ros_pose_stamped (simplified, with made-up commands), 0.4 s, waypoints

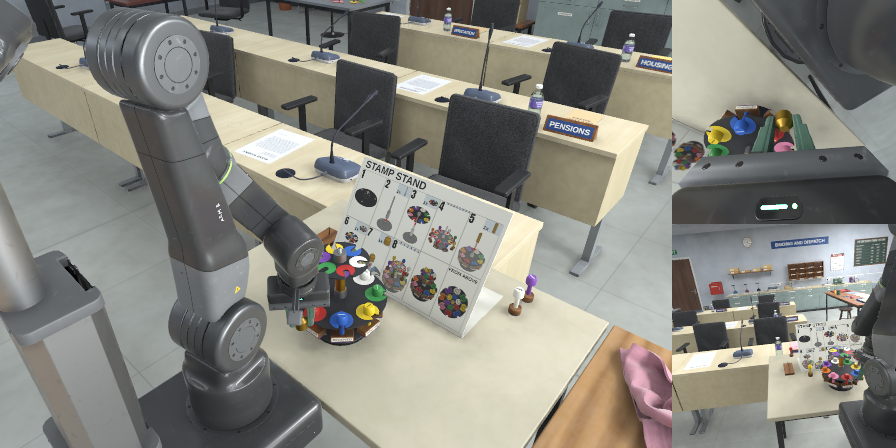R 237 6 145, 16 19 -97, -76 65 0, 25. Base. Camera -223 -562 850, 59 59 -55, 70 -71 -2
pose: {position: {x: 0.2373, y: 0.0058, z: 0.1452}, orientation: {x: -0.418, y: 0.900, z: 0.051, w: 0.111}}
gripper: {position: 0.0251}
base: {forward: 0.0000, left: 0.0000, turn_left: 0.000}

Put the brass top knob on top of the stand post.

pose: {position: {x: 0.2382, y: 0.0061, z: 0.1874}, orientation: {x: -0.422, y: 0.899, z: 0.049, w: 0.107}}
gripper: {position: 0.0000}
base: {forward: 0.0001, left: 0.0000, turn_left: 0.000}
